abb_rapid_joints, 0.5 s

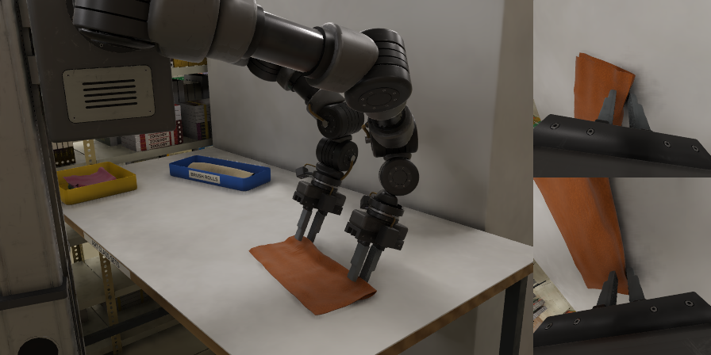R joints 76 -2 -127 55 -65 28 -125, 471 -111 26, -41 -4 -91, 91 8 -41, 17. L joints 76 4 -124 66 -61 23 70, 449 109 25, -41 -4 -91, 91 8 -41, 22. Torso joints 858. Base. Camera 22 -938 514, 29 91 -29, 95 -32 -4
T_ROB_R: MoveAbsJ [75.6,-1.7,-127.4,54.9,-65.0,27.9,-125.2], vmax, fine, tool0;
T_ROB_R: g_MoveTo 17.5;
T_ROB_L: MoveAbsJ [75.9,4.1,-124.2,65.7,-60.6,23.4,69.6], vmax, fine, tool0;
T_ROB_L: g_MoveTo 21.8;
Set_torso [857.7];
Set_base [0.0,0.0,0.0];

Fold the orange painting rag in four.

T_ROB_R: MoveAbsJ [77.3,0.4,-125.5,58.7,-63.0,22.5,-123.2], vmax, fine, tool0;
T_ROB_R: g_MoveTo 30.5;
T_ROB_L: MoveAbsJ [77.5,5.0,-123.5,67.8,-59.8,18.8,71.0], vmax, fine, tool0;
T_ROB_L: g_MoveTo 29.8;
